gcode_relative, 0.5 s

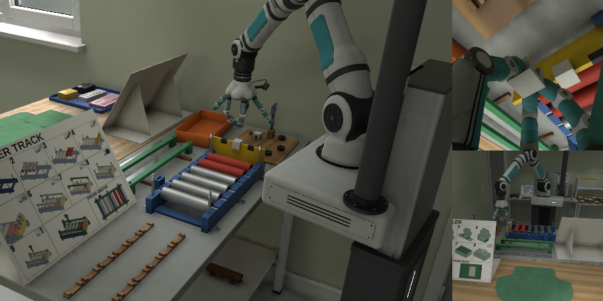R 547 -264 151, 0 0 -100, -17 99 0, 23, tips 0 -20 146, 109 -35 133, 9 17 145, -9 17 145, -112 -36 129. Base. Camera -289 1046 756, 51 -75 -42, -81 -58 7

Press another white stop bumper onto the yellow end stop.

G91 G1 X8.6 Y57.9 Z-18.9 A0.0 B0.0 C0.0 S8.5
